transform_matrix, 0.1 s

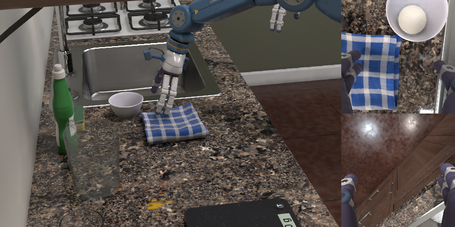R 660 -225 135, 0 0 -100, 0 100 0, 126, tips 0 -75 146, 12 74 147, -12 74 147. L 758 332 55, 25 25 -94, 73 -68 1, 116, tips 0 67 145, 12 -66 146, -12 -66 146. Camera -115 1414 733, 54 -70 -46, -80 -60 -3
right matrix: -1.000 0.001 -0.002 0.660 0.001 1.000 -0.002 -0.225 0.002 -0.002 -1.000 0.135; gripper: 0.126; thumb: 0.000 -0.075 0.146; index: 0.012 0.074 0.147; middle: -0.012 0.074 0.147
left matrix: 0.634 0.733 0.248 0.758 0.689 -0.680 0.250 0.332 0.352 0.012 -0.936 0.055; gripper: 0.116; thumb: 0.000 0.067 0.145; index: 0.012 -0.066 0.146; middle: -0.012 -0.066 0.146

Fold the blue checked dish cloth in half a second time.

right matrix: -1.000 0.001 0.000 0.660 0.001 1.000 -0.002 -0.225 0.000 -0.002 -1.000 0.135
left matrix: 0.673 0.668 0.317 0.767 0.631 -0.743 0.225 0.327 0.386 0.049 -0.921 0.072; index: 0.012 -0.067 0.147
